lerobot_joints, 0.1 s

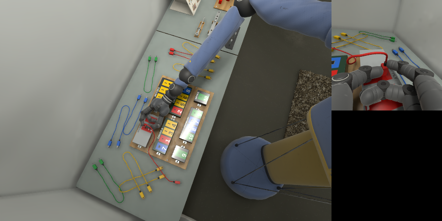R joints 38 59 -77 94 6 -1 144, 837 -303 928, 74 53 -41, 62 -77 13, 0, tips 0 -19 166, 15 8 173, -15 -26 118. Torso joints 939. Base. Camera 702 -1 2005, 1 -32 -95, -99 12 -5
{"j1.pos": 38.3, "j2.pos": 59.2, "j3.pos": -77.1, "j4.pos": 94.2, "j5.pos": 6.3, "j6.pos": -1.1, "j7.pos": 143.6, "grip.pos": 0, "thumb_x.pos": 0.0, "thumb_y.pos": -19.0, "thumb_z.pos": 166.4, "index_x.pos": 15.2, "index_y.pos": 7.9, "index_z.pos": 173.4, "middle_x.pos": -15.2, "middle_y.pos": -25.7, "middle_z.pos": 118.5, "t1.pos": 938.9, "forward.pos": 0.0, "left.pos": 0.0, "turn_left.pos": 0.0}

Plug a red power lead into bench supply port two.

{"j1.pos": 38.4, "j2.pos": 58.9, "j3.pos": -77.2, "j4.pos": 93.9, "j5.pos": 5.7, "j6.pos": -1.6, "j7.pos": 143.6, "grip.pos": 0, "thumb_x.pos": 0.0, "thumb_y.pos": -23.0, "thumb_z.pos": 165.4, "index_x.pos": 15.2, "index_y.pos": -3.6, "index_z.pos": 168.7, "middle_x.pos": -15.2, "middle_y.pos": -25.0, "middle_z.pos": 118.2, "t1.pos": 938.0, "forward.pos": 0.1, "left.pos": 0.0, "turn_left.pos": 0.0}
